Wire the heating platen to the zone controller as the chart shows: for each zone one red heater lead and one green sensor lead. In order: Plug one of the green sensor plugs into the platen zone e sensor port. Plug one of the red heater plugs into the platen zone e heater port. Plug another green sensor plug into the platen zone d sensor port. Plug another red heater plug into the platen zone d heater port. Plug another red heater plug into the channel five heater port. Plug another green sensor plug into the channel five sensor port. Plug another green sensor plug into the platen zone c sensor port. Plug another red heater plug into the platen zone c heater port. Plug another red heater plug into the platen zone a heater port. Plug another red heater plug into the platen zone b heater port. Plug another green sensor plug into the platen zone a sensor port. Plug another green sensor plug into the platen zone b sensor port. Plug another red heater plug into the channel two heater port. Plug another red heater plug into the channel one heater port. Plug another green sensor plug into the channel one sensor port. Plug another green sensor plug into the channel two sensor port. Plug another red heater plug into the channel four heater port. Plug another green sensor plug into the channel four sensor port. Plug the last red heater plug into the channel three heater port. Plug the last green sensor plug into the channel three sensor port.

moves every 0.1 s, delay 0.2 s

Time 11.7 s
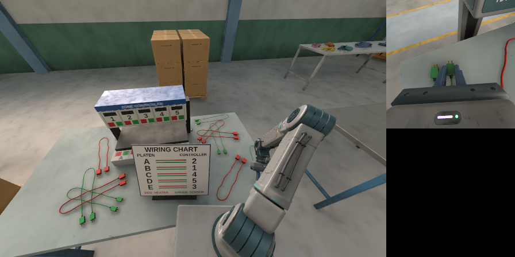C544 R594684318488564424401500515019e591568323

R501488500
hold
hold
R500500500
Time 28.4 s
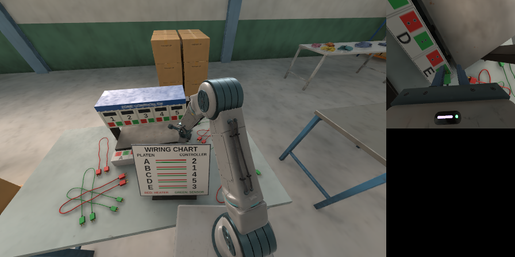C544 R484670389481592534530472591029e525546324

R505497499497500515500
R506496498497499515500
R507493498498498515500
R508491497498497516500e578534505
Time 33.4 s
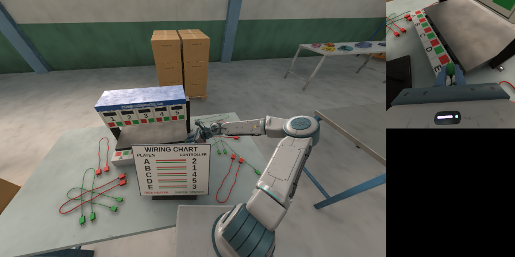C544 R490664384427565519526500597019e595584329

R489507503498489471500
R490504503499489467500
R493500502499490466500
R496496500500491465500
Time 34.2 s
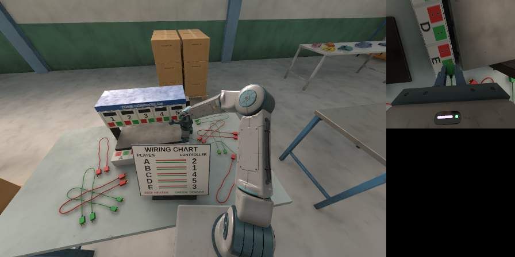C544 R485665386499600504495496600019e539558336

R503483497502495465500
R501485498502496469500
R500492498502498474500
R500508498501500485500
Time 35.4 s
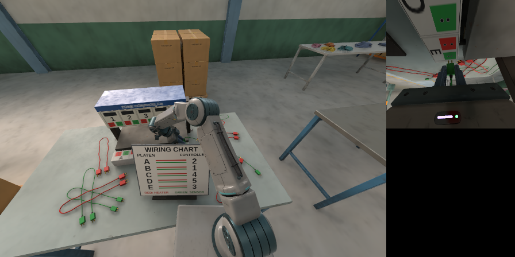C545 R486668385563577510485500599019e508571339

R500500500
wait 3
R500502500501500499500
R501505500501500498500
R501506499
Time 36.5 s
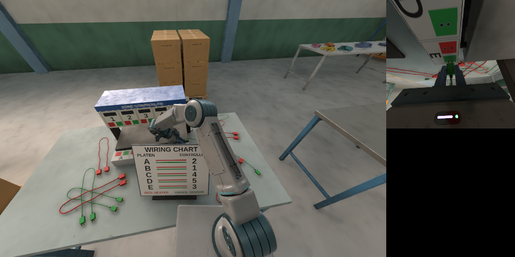C544 R486671384565576510484500599019e506573340

R501506500
R501507500
R501508500
R501509500
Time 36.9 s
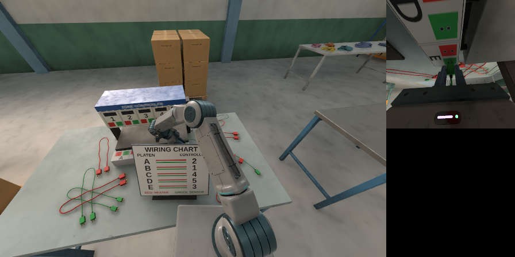C544 R486672385565575511484499599019e505574340

R501510500
R501511500
R501509500
R501511500
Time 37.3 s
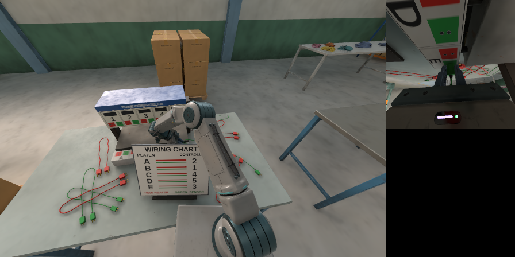C544 R486674385566575511485499599019e505575341

R501513500
R502515500
R502517500
R502518500
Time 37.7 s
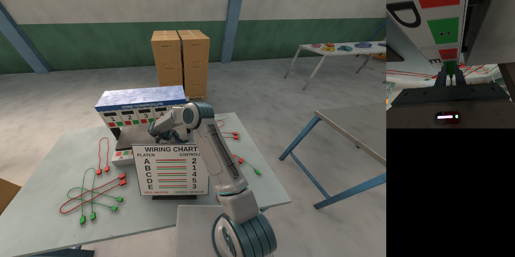C544 R485674385566574511485499599019e504576341

R502517500
R502517500
R500501501500500501500
hold
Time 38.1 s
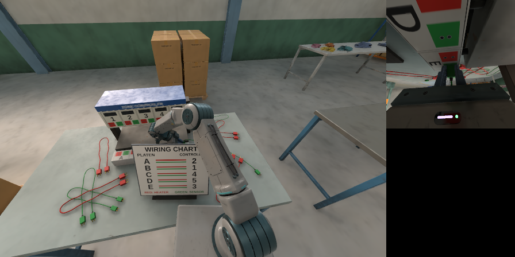C544 R485675385566574511484499599019e503577342

hold
R501501501
hold
hold
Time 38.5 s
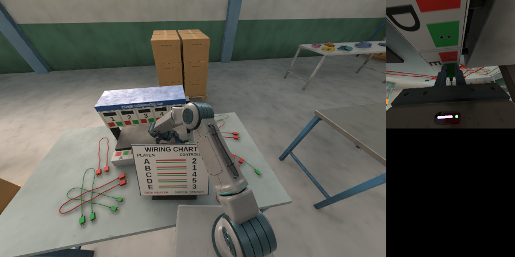C544 R486675385566574510485500599019e504576341

R501504500500499502500
R501506500
R501503500
R501500500
R501499500
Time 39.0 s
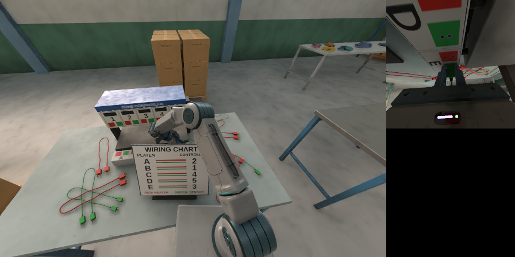C544 R486675385565575511484499599019e504576341

hold
hold
R501499500500500500510
hold
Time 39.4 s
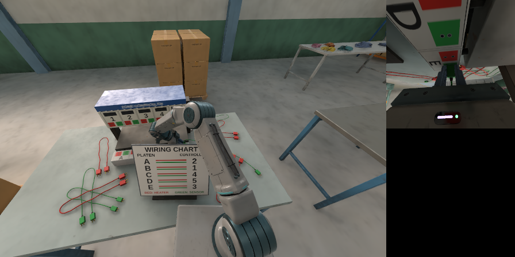C545 R486675384564576511484500599019e505575340

hold
hold
R499498500
R497494499
R492485498
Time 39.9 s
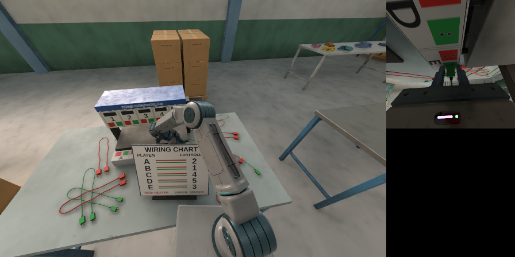C545 R486675384565576511484500599029e505575340

R487475498
R490468499499498499500
R497466503498493497500
R511469508495485494500
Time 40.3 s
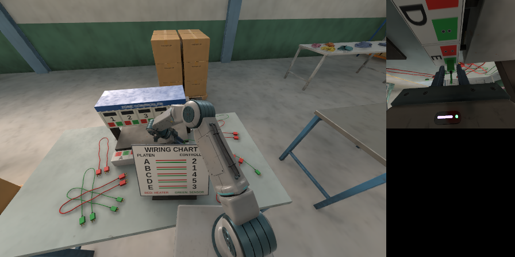C544 R482667384564576511484500599029e504570337

R527473515491476490500
R539480519488471488506
R542488519486469487500
R541495518485469487506e526487499
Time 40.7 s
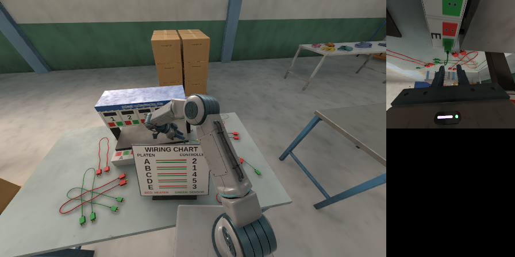C544 R492653390568569524453516587035e510562334

R539501516484470487500
R539508515483470487505
R539512513483471487500
R539515511482471487500
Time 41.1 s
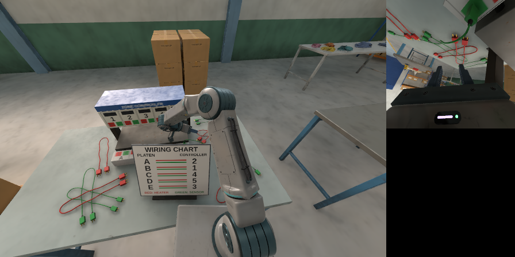C545 R507653396567564537429542556046e521557333

R539517509481471487500
R538519507481472487500
R537519506481472487500
R536520503481472487500
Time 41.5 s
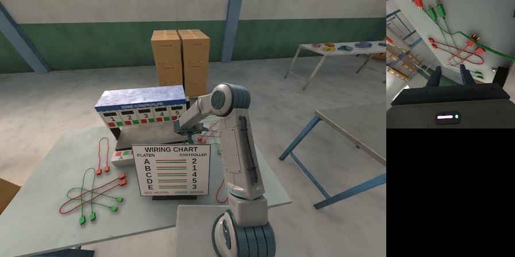C544 R524660400561564547425566507046e531555334

R536519500482472487500
R535518496482472486500e523499499
R535518493482472485500
R534517490482473484500
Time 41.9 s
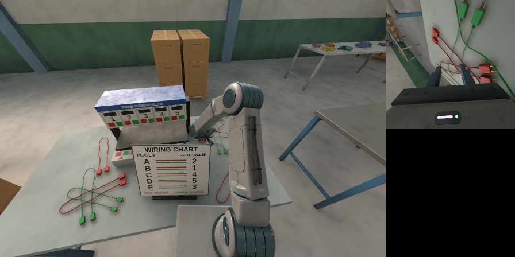C545 R540668401552567553447574458046e541555334

R532515487482473483500
R530512483483473483500
R528510480483474482500
R527507477484475480500
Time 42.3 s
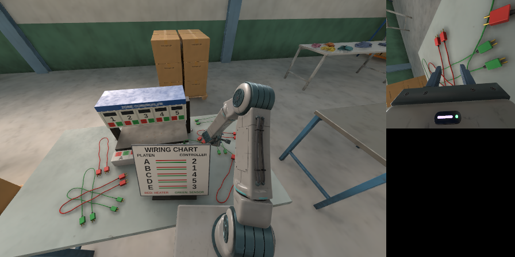C545 R555675396547570555490565425046e547554332

R524503475484475479500
R521500472485475479500
R517498469486475478500
R511496467487477478500e494494495
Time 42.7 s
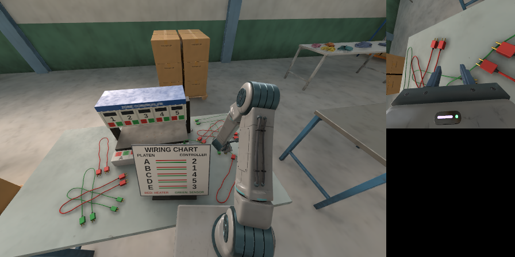C544 R567678384546569556544537418046e547552330

R504494468489480480500e492494495
R501494473491485485500
R500496481494490489500
R499497489497494494500
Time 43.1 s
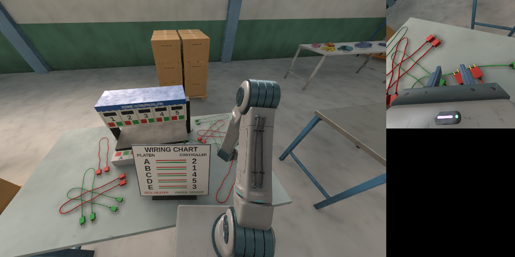C544 R569676371548566558572509431046e544549328

R499499495
hold
hold
hold
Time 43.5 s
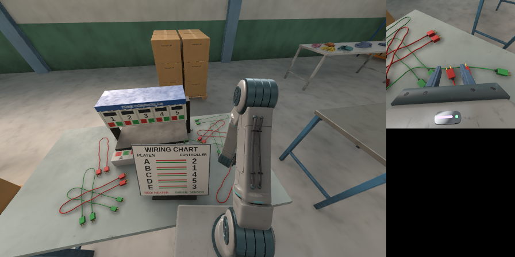C544 R569675367548565559578500437046e542549328

hold
R501507501500499499496
R501514503500497499500
R501518505500496500500
R501519505500497500500
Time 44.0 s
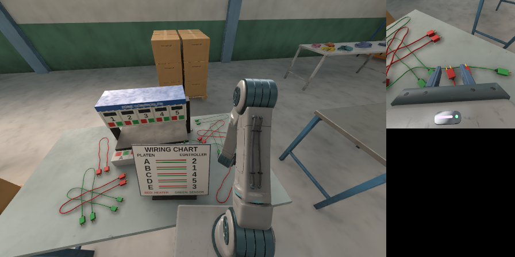C544 R569677368548564560578500438042e543552331

R501517503500498500500
R500514502500498500500
R500512501
R500512500
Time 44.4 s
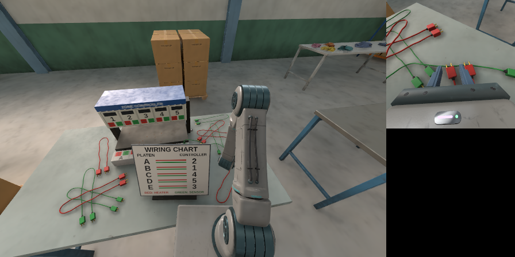C545 R569684369545564562581500441042e545559337

R500509500
R500505500
R500502499
R500501500500500500460
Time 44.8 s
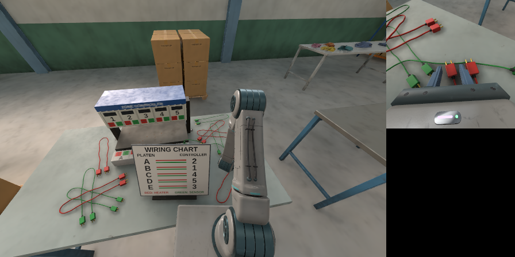C545 R569689370545564562581499442042e545564339

R501500500500500500460
R501499500500500500463
R501496499
R500492500
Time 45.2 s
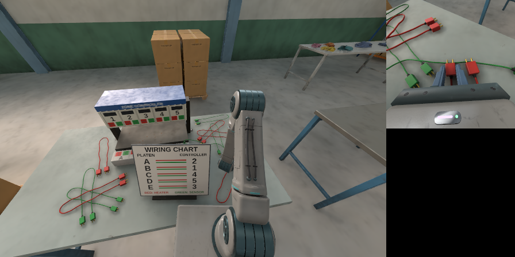C545 R570689370545564562581499442024e546564340

R500485500
R500480500
R500479500
R500481500
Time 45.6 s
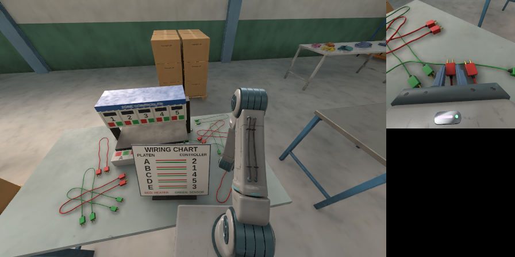C545 R570684370545564562581500442024e545557335

R501488500
hold
hold
hold
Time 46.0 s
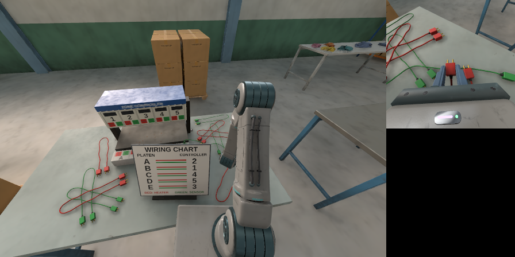C544 R570678370545564562581500442024e544552331

R494500508497496501500
R486500517494490502500
R475497527489482502500
R466494533485475501500
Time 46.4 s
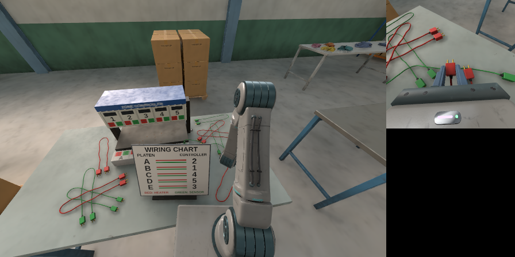C544 R568678372542566562584499445024e544551329

R460489531483470501500
R457486525483468500500
R457482517484468498500
R456479512484468497500
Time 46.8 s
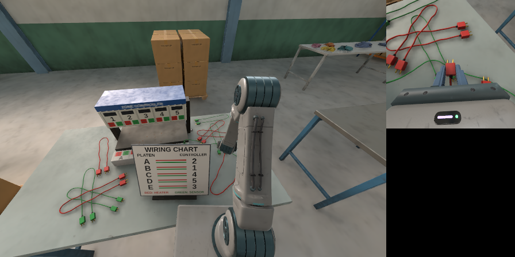C545 R553675385517581557598492482024e541544322

R456477507484468495500
R457475504484468494500
R457474500485469492500
R457473497485469489500
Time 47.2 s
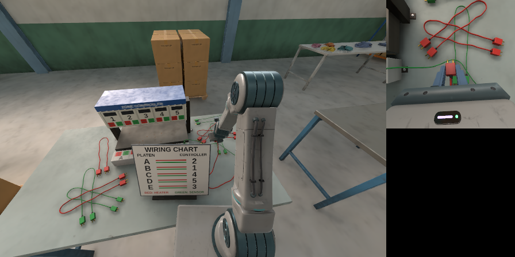C544 R534666390499592539594487533024e534539316

R457474495486470486500
R458475495486471484500
R458478493487473482500
R458482492488473480500
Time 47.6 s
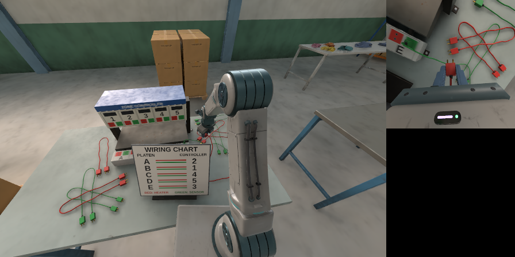C544 R515654389503598518565485574024e523538314

R457487492489474478500
R456492492490475477500
R455500492491475476500
R455509492491476476500
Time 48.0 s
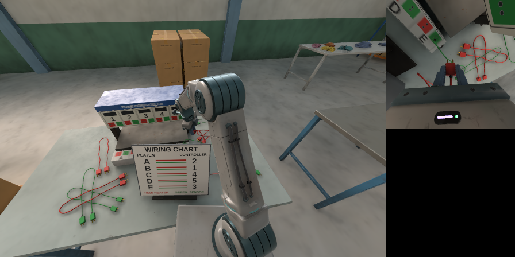C544 R496646386528596506526487596024e508544316

R458519492492480477500
R465527494494485480500
R480532497497491488500
R493533499499497495500e480525505
